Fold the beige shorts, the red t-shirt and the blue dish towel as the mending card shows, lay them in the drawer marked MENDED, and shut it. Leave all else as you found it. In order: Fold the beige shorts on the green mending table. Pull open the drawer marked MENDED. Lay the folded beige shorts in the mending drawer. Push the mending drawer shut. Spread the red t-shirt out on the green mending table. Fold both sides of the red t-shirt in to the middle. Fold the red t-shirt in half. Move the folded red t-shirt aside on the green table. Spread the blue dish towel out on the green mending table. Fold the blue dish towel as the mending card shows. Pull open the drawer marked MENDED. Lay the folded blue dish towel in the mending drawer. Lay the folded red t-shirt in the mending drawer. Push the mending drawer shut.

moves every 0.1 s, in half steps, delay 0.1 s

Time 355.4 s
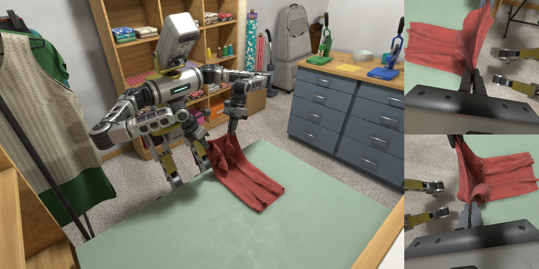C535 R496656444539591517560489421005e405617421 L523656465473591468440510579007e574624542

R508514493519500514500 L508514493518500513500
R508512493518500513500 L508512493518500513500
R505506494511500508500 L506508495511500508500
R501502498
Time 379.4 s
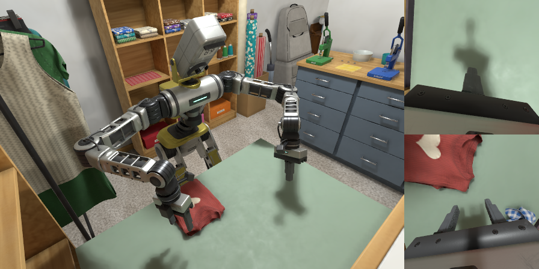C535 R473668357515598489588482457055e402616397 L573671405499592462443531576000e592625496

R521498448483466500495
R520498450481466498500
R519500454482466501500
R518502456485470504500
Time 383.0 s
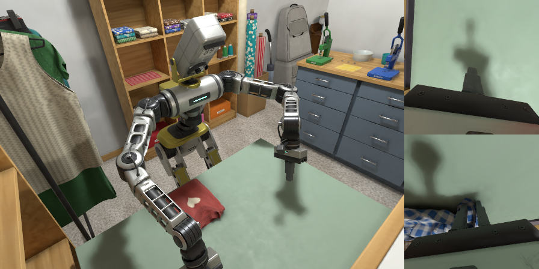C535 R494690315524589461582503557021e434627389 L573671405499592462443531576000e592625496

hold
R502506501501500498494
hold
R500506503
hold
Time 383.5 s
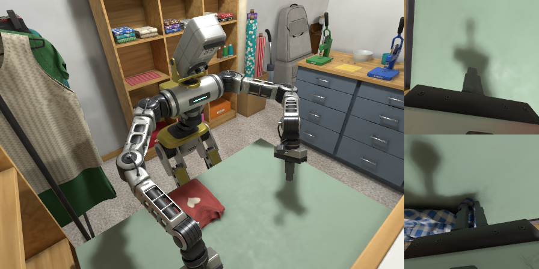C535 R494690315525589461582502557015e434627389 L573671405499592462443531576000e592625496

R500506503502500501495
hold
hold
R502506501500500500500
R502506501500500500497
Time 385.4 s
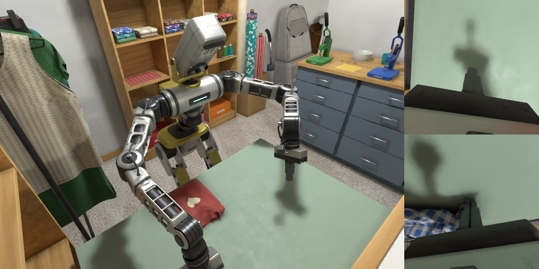C535 R494690315524589461582503557002e434627389 L573671405499592462443531576000e592625496

R499462502504510491500 L498490509500500500508
R499446502503512490500 L497486510
R500444503503514490500 L497486510
R500444503503514490500 L498488513
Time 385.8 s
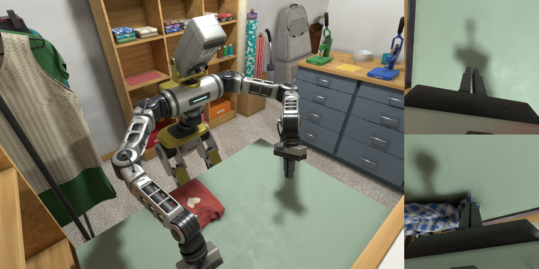C535 R494682315527588461586497551002e431625389 L573669407499592461443531576006e593624497

R499442504503512490500 L496486515500500500504
R499438504503512490500e483468500 L498484516
R501436506504514488500e484468501 L498482516
R502432507506516485500 L497482518498498503500
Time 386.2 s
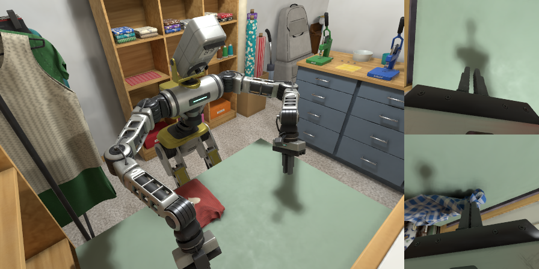C535 R494667316530587460590487541002e426617389 L572665410499592461443531576010e594622500

R503430510509518482500 L496480519492496507505
R503426512511520478500 L496480522491496508500
R506420515510520477500 L498478523491496508503
R508418516510520477500 L496476525491496508500
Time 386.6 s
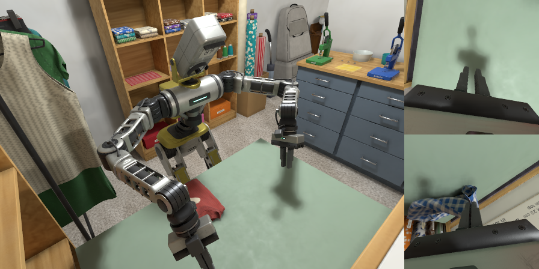C535 R495651319538584461592471527002e423613390 L571661415495590456439532572018e597622506

R508416519510520477500 L495474526493496510500
R510414520510520477500 L494474528493496510500
R512412521510520477500 L494472528491498508504
R513414522511520478500 L494474528491498508500
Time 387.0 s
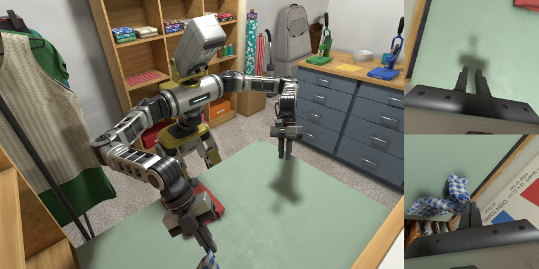C535 R497635323545580461589457513002e420609390 L570656420492587451435532569022e598622512

R514416525511520478500 L495474526491496508503
R514418525510520477500 L495474526492496507500
R514420525510520477500 L495472526491496508503
R514422528513516480500 L495472526492498514500
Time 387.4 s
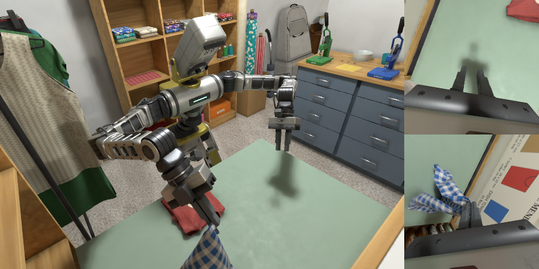C535 R500617328552575460581442496002e420604391 L569650426488583445432533565028e600621520

R517422530516512479500 L495474526492500517500
R519422532517510478500 L495472524491502518500
R519420534517510478500 L495470524491502518504
R522420537517510478500e510468507 L495470524491502518500
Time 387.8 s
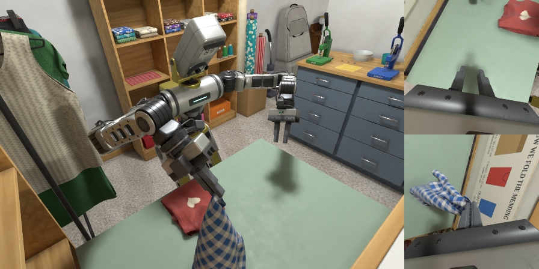C535 R503600334560571463570431481002e421599392 L568644431478577440428529563032e600621529

R524422541517510478500 L494472525491502518503
R526426542517510478500 L495472524491502518500
R526428542517510478500 L495472524493502520500
R526432542517510478500 L496472522493502520500
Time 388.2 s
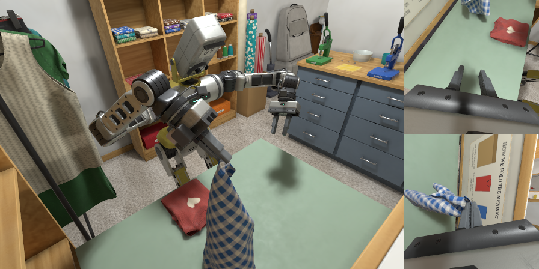C535 R509582344569564467555424466002e424592394 L567637437466568435425522562035e600622539

R526436545517508478500 L494474521491502518505
R528442546517508478500 L493476520491502518500
R528448546516510479500 L494478518491502518500
R531454546512506487500 L496480519491502518500
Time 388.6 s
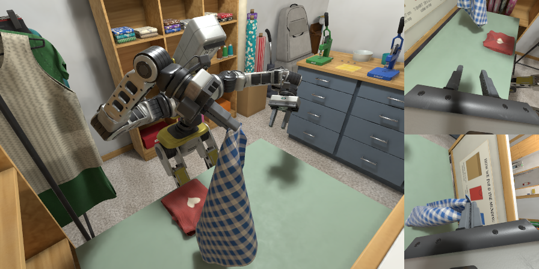C535 R515569354577556469539421453002e426588395 L566631441457559432423515562040e598622546

R534458548 L496482519492502517500
R538460553503500502500 L495484516492502514500
R541462556 L495484516493502512503
R542462557503500502500 L495484516493502512500
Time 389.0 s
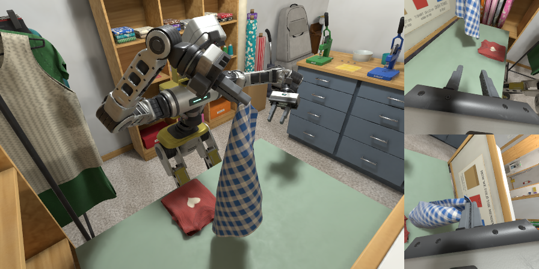C535 R523561365577557471538423450002e433581397 L565628445450550429422510562040e597622553

R541466556503500502500 L495484516492502514500
R538470553503500502500 L495486514492502514500
R532474551 L496488512492502514504
R522480544503500502500 L496490509492502514500
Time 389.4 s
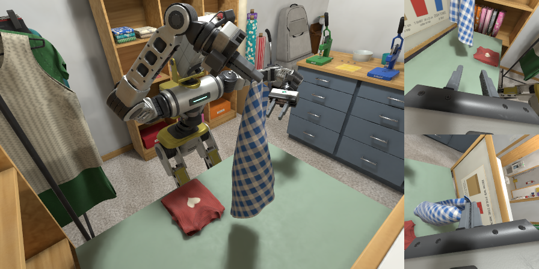C535 R531554377576559472540424448002e441575401 L564625448444540427422506563044e595622557

R513486540503500502500 L496492509493502512500
R505490536508500503500 L497492508494502511500
R498492533509500504500 L496494505495502506500
R493492532510500507500 L498494503496502505500
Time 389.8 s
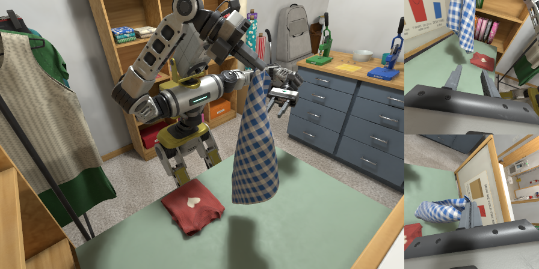C535 R533552384575562475541427445002e444572404 L563623449441533427423503564044e594621560

R493494532511500508500 L496494505496502505500
R492494534511500508500 L496496505496500505500
R489496534511500508500 L496496505496500505500
R486496535510500507500 L498494503496502505500
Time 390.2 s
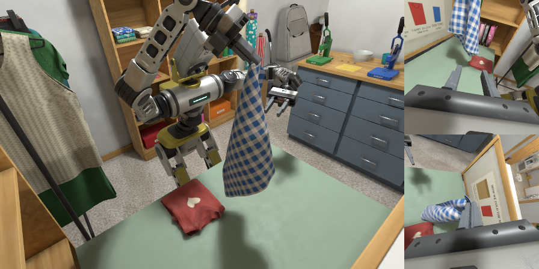C535 R531550391571568479545434440002e446569406 L562622450439529426423502564044e593621561

R485496534510500507500 L498496503495502506500
R483498532508500509500 L499498502495502506500
R482498534510500510500 L499498502496502505500
R479498534511500508500e492488511 L499498502496500505500
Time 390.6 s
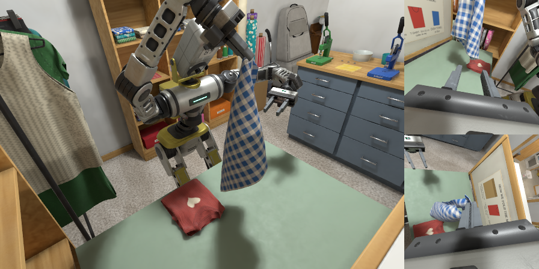C535 R527550398567573484549441436002e446567409 L562621451437524426424501565044e593621562

R478500533510500507500 L499498502496500505500
R484500521506500505500
hold
hold
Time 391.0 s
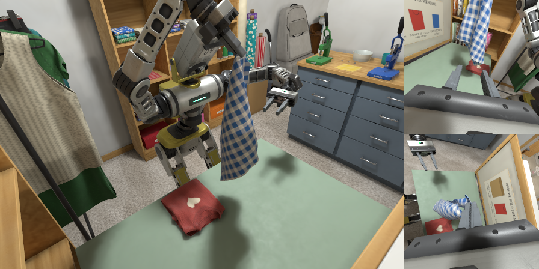C535 R524550404563576489551447432002e445564410 L562621451436521426424500565044e592621563

hold
hold
E498490
E493465
